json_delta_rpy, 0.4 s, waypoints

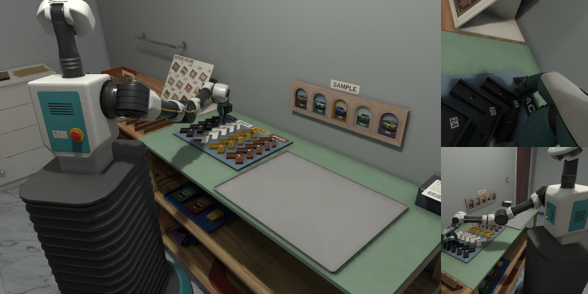R 726 -317 27, 3 0 -100, 99 10 3, 69, tips 16 5 124, 24 89 125, 7 89 125, -10 43 56, -22 42 51. Base. Camera -895 -680 754, 86 20 -47, 20 -98 -6

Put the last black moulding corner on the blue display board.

{"arm": {"position": {"x": -1.4, "y": 0.2, "z": -1.6}, "grip": 0.77, "thumb": {"thumb_x": -0.2, "thumb_y": -3.4, "thumb_z": -0.1}, "index": {"index_x": 0.0, "index_y": 3.5, "index_z": 0.0}, "middle": {"middle_x": -0.3, "middle_y": 3.5, "middle_z": 0.2}, "ring": {"ring_x": -0.1, "ring_y": 0.3, "ring_z": -0.3}, "little": {"little_x": 0.7, "little_y": -0.9, "little_z": 0.8}}, "base": {"forward": 0.0, "left": -0.1, "turn_left": 0.0}}
